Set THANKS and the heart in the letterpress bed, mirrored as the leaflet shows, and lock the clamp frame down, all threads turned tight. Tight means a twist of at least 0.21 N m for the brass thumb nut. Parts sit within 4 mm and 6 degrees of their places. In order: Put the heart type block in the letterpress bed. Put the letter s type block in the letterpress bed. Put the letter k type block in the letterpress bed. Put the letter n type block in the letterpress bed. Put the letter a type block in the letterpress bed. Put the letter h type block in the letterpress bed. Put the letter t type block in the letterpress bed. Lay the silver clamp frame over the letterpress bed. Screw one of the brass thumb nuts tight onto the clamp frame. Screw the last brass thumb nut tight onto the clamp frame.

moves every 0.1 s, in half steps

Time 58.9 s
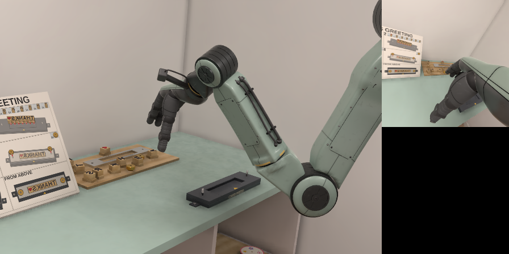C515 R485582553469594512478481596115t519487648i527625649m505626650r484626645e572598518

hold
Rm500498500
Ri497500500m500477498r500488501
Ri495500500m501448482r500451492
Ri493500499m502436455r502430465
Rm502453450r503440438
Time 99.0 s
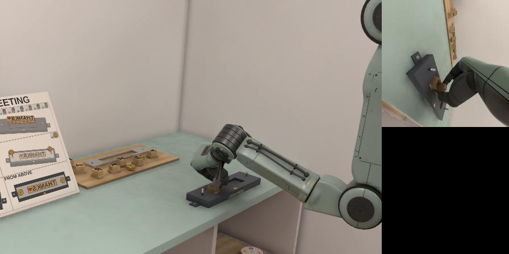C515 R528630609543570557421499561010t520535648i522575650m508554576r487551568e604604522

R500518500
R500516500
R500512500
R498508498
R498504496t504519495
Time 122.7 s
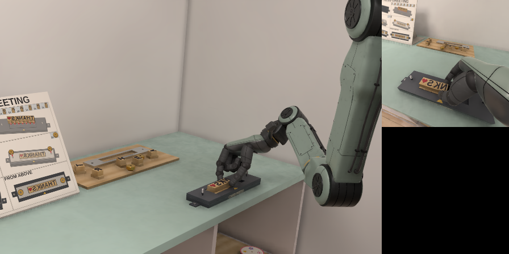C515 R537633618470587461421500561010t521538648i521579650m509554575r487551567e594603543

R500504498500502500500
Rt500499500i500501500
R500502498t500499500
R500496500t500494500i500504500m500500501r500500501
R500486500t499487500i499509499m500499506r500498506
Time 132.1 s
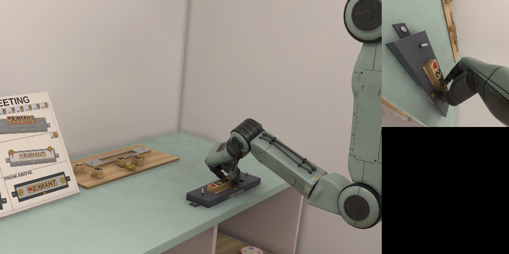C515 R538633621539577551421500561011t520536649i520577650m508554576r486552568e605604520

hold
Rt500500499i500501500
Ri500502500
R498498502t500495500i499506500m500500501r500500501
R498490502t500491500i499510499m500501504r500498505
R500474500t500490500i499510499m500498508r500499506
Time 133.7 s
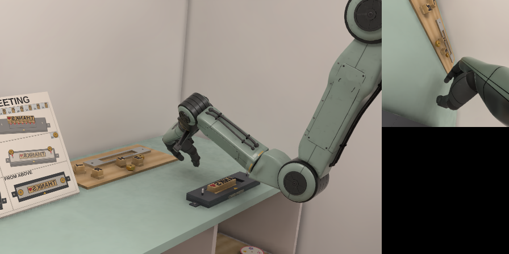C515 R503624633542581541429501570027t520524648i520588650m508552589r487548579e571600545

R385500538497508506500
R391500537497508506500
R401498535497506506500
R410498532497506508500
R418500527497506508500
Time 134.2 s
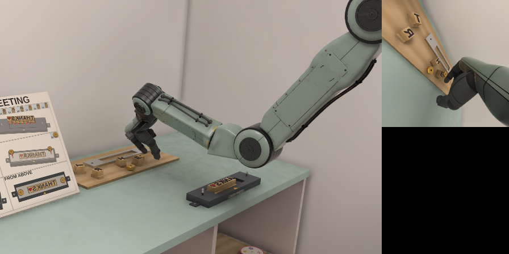C515 R474624643542584534435501576027t520524648i520588650m508552589r487548579e545585559

R426500524499504506500
R434500524498504504500
R438502521498502504500
R447504519499502506500
R459508514499502506500
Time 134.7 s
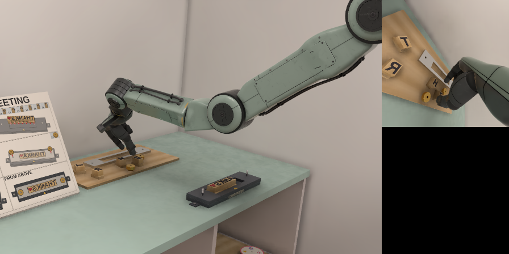C515 R455624649541586531438501579027t520524648i520588650m508552589r487548579e528567567

R477510508
R492514505500500502500
R500514502
hold
R500504500
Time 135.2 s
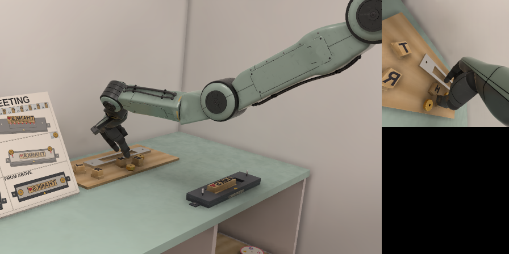C515 R452627650540587530439501579027t520524648i520588650m508552589r487548579e525562569

hold
R500502500
hold
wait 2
R502504500t500503500i500497500
R502510500t500505500i500496500
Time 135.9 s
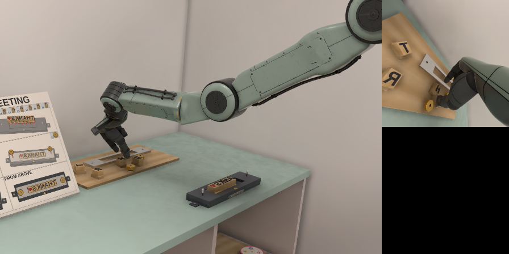C515 R452628650540587530439500579026t520524648i520588650m508552589r487548579e525562569

R502518498i500496500
R502522498t500504500i500496500
R500522500500498502500t500503500i501496500
R500520500t500503500i501496500
R500512500500500500500t499503500i500496500
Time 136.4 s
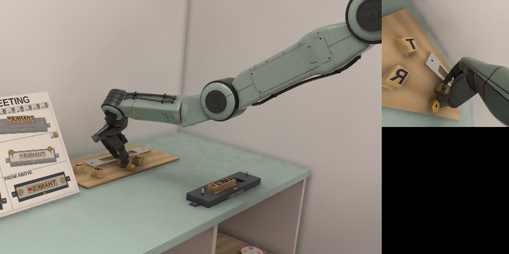C515 R453634650539587531438500579017t520531649i521582650m508552589r487548579e525562569

R500504500t500504500i500496500
Rt500503500i500496500
Rt500504500i500496500
R500496500t500499500i499500500
R500492500t501506498i501494498m500500499r500500499
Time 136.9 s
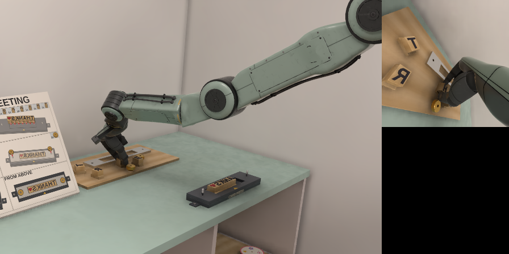C515 R453634650539587531438500579012t519534649i520578650m508552589r487548579e524561569

R500480500t501513496i502487496m500500496r500500496
R502464500t502519495i503482495
R506456499m500500496r500500496
R514456497m500500496r500500497
R532470493500498500500m500500496r500500497
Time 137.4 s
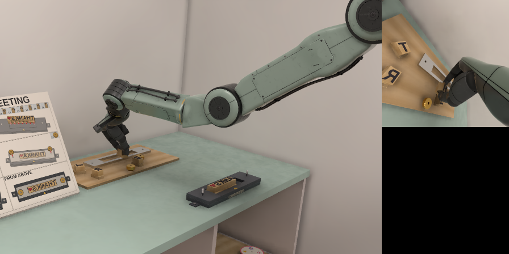C515 R454624649539587531438500579009t520536648i521576650m508553584r487548574e528566567

R551486488500496500500m500500496r500501497
R565496484500496498500m500500496r500501497
R571498482500494498500
R575500482500494498500m500500497r500501497
R581502481500494498500
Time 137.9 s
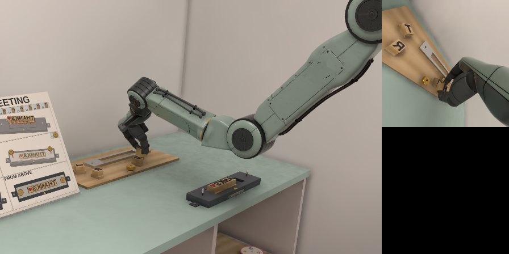C515 R471622645537587533434500575009t520536648i521576650m508553578r487550570e545584561

R590502478500494498500m500501498r500501498
R602504475500494498500
R610502474500494498500m500501498r500501499
R620502472500492498500
R630502469500490498500
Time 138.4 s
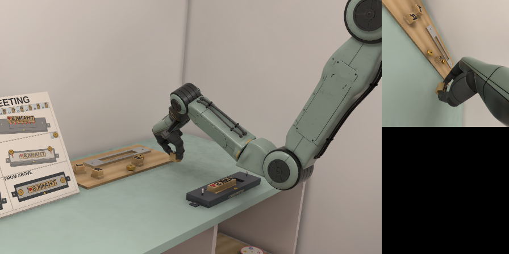C515 R499622638534587536428499570010t520536648i521576650m508554576r487551568e569598549

R640504466500490498500
R644502466498492498500
R634502466498492498500
R616504472500492498500
R586510479500494498500
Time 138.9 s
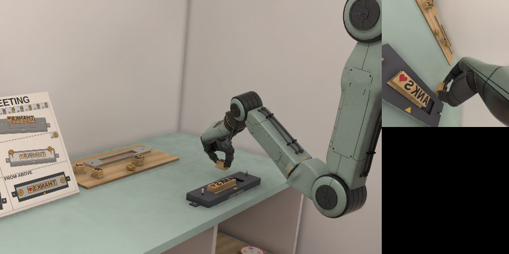C515 R532622630530587539422499563010t520536648i521576650m508554575r487551568e594604530

R557516487
R530524493500500496500
R512528499
R504522500
R500512500
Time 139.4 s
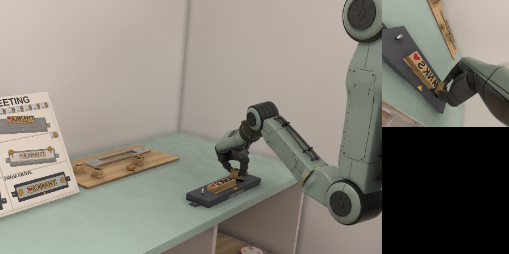C515 R543628627531587539421500561010t520536648i521576650m508554575r487551568e600604523

R500506498
hold
R500502500
hold
hold
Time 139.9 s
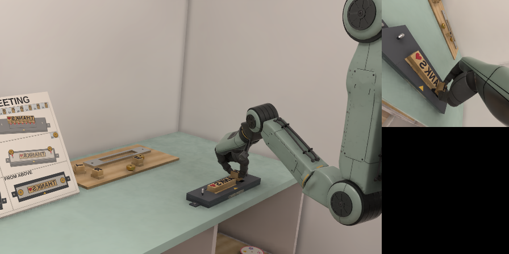C515 R543629627531587539421500562010t520536648i521576650m508554575r487551568e600604523

hold
R498500498
hold
R496504496
R496508496500500502500
R498512498
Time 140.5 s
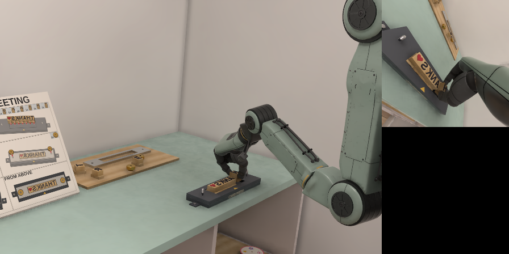C515 R542630626530587539421500562010t520536648i521576650m508554575r487551568e600604523

R502516500
R502516500
R500512500
R498508498
R498506496
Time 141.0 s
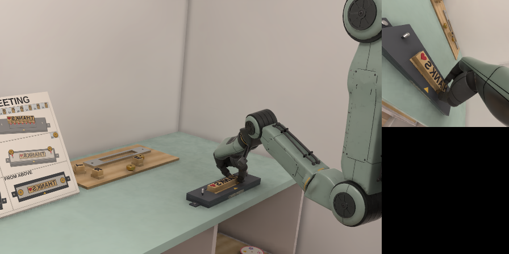C515 R542633626530587540421499562010t520536648i521576650m508554575r487551568e601604522

R496506494
R496506494
hold
hold
hold
R500504498498498498500t501508498i501491498
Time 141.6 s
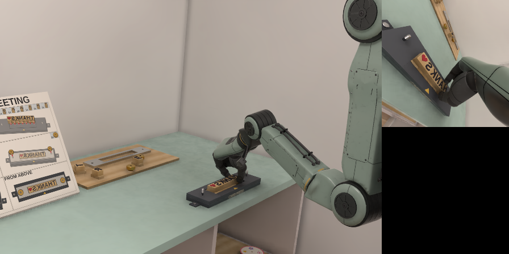C515 R542633626530587540421499562010t519536648i521576650m508554575r487551568e601604522

Rt501500500i500499500
Rt500499500i500501500
hold
Rt500500499i500501500
R500502500i500502500
R500496500t500496500i499506500m500500501r500500501
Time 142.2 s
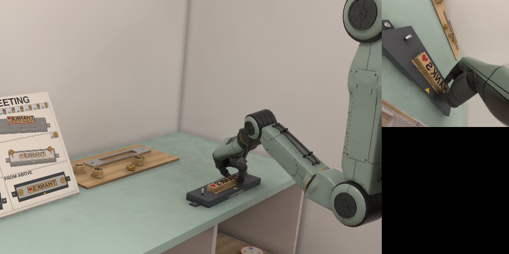C515 R542633626530587540421500561013t519533648i520578650m508554575r487551568e601604522

R500486500t500491501i499511500m500500502r500498506
R498468500m500499507r500499506
R496454498i500505500m500500507r500499506
R482454500498494502500i500501500m499500507r500499506
R462462501496486502500m499500507r500499505
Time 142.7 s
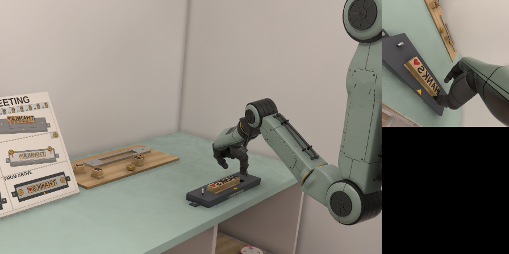C515 R540624625529587540420499559027t519525649i520588650m508553583r487549576e599604525

R430478500494474503500m500499506r500499504
R400490501490462505500m500499504
R380496500488452505500m500500502
R365498500486446505500
R357498500484444505500
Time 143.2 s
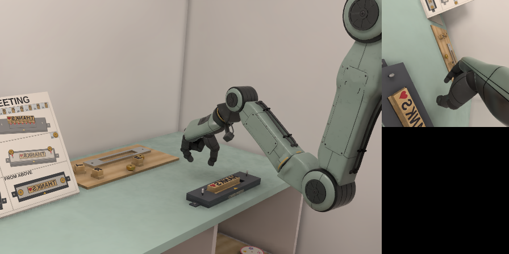C515 R511621625511591540403501526027t519524649i520588650m508552589r487548579e586603540

R360498502484446505500
R366498503484448503500
R374498503486452501500
R392498501488458501500
R414498499490466503500
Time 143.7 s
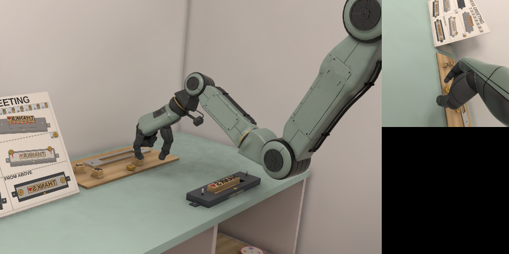C515 R476621626495596529402501480027t519524649i520588650m508552589r487548579e564593562

R444498501492478503500
R472500500496488502500
R490500501
R498500500
hold
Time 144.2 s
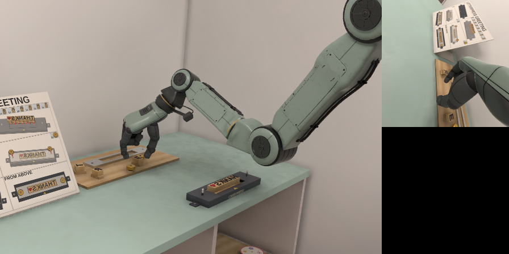C515 R467621625491597525405499469027t519524649i520588650m508552589r487548579e558588567

hold
B502500500
B512500500
B525500500
B534500500
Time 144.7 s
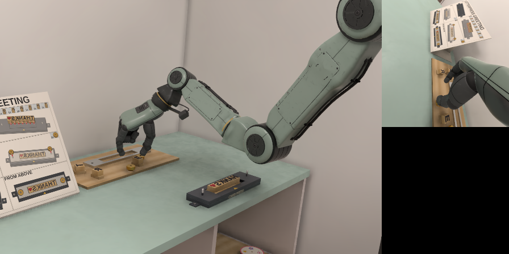C515 R462620630491596525405499469027t519524649i520588650m508552589r487548579e554588570

B532500500
B522500500
R506494496500500500500
hold
hold
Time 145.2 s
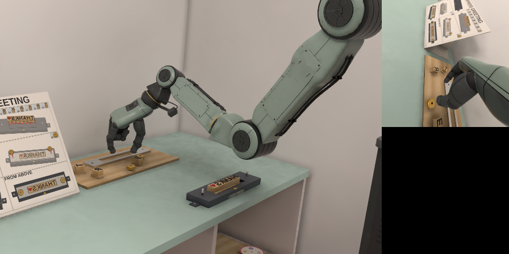C515 R456620635491597525405499469027t519524649i520588650m508552589r487548579e546588577

hold
hold
R490502499
R477496492500496500500
R448496484500492500500
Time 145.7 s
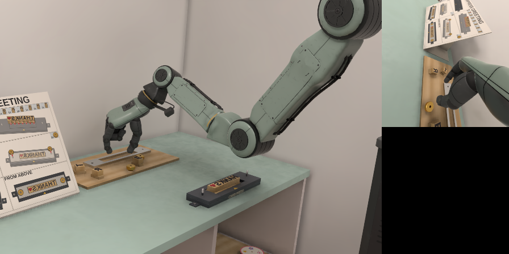C515 R452620634491597524406499467027t519524649i520588650m508552589r487548579e545587577

R420500481500490500500
R406504478500490500500
R404504478500488500500
R414510479500490500500
R432516482500492500500
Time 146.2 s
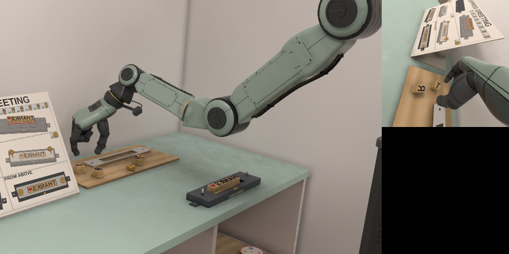C515 R428623628490597523409501458027t519524649i520588650m508552589r487548579e529575581

R461524487500494502500
R484524495
R498518500
R500510502
hold
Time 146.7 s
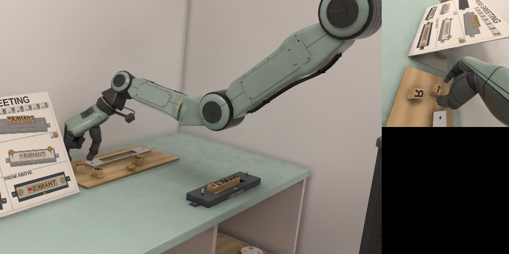C515 R424627627489597523410500456027t519524649i520588650m508552589r487548579e525572581

hold
hold
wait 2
R502504498502500500500t500504500i500497500
R502510498t500506500i500495500
R502516498
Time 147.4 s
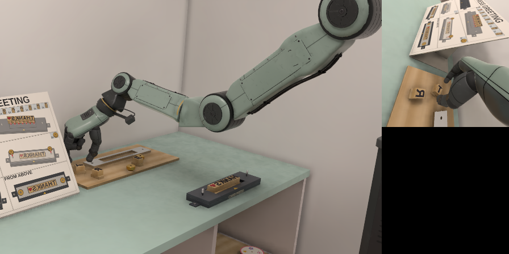C515 R424629627489597523410500456023t519527649i520586650m508552589r487548579e525572581

R502520498t500505500i500495500
R502522498t500504500i500495500
R502520500t500504500i501495500
R500512500t500505500i501495500
Rt500505500i501495500
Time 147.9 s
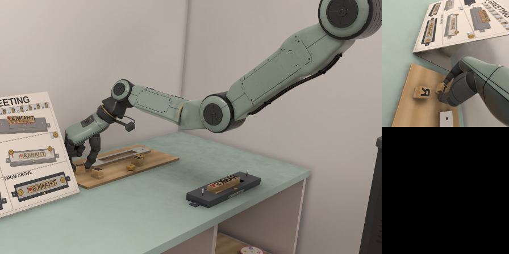C515 R425634627489597524410500456013t520534649i521579650m508552589r487548579e526573581

R500500500t500505500i500495500
Rt500504499i500496499
Rt501511497i501489497m500500497r500500497
R500498500t502517494i503482494m500500496r500500496
R500484500t502518494i503482494
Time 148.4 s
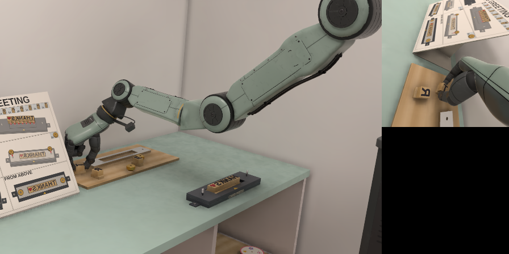C515 R425633627489597523410500456009t520536649i521577650m508553586r487549576e526573581

R500470500t502520494i503480494m500500496r500500497
R502460500m500500496r500500497
R506456499500502500500m500500496r500500497
R516464501500506500500m500500496r500501497
R530476501500508500500m500500496r500501497
